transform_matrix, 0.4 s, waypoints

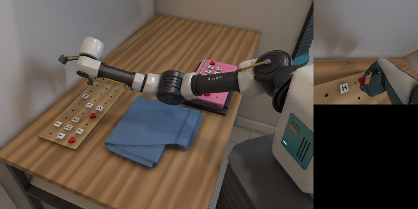R 522 -671 69, 0 -2 -100, 12 -99 2, 9, tips 15 29 125, 15 62 125, 6 44 67, -10 40 59, -21 40 54. Base. Camera 503 277 710, -21 -73 -65, -96 28 0
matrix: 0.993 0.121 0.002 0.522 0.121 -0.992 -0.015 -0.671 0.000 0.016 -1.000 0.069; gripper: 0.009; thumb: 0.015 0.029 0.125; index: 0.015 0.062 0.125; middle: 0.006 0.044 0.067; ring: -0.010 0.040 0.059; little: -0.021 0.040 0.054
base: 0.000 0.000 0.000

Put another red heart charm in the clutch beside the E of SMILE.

matrix: 0.931 0.366 0.000 0.505 0.366 -0.931 -0.009 -0.683 -0.003 0.008 -1.000 0.098; gripper: 0.000; thumb: 0.016 0.039 0.122; index: 0.016 0.053 0.123; middle: 0.006 0.044 0.063; ring: -0.010 0.041 0.056; little: -0.021 0.041 0.051
